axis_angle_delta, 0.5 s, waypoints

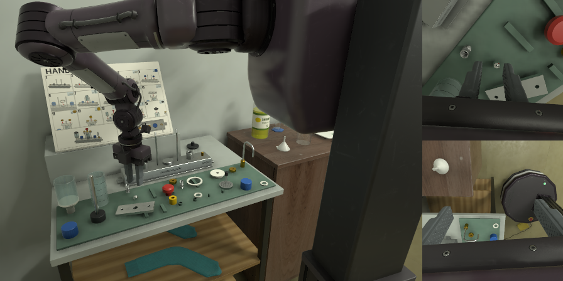R 420 -331 363, -1 0 -100, -96 -26 1, 110. L 408 372 69, 0 0 -100, -68 -73 0, 28. Camera -404 382 531, 88 -28 -39, -31 -95 1

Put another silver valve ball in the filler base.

right position: 0.0 0.0 0.0
left position: -1.7 0.6 -1.6; rotation: -0.14 0.98 0.15 0.1
